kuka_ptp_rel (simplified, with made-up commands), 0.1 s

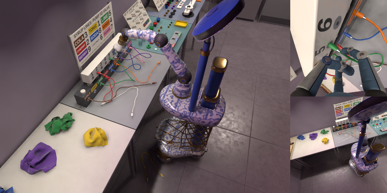R joints -5 30 -19 77 34 56 160, 676 -11 1058, 41 24 -88, -91 13 -39, 26, tips 0 28 103, 15 9 146, -15 9 147. Torso joints 497. Base. Camera -143 1226 2169, 27 -62 -74, -92 -39 -1

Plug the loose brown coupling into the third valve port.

PTP_REL {A1 0.47, A2 -1.36, A3 0.24, A4 0.81, A5 -0.29, A6 1.20, A7 -1.78}
GRIP(25.6)
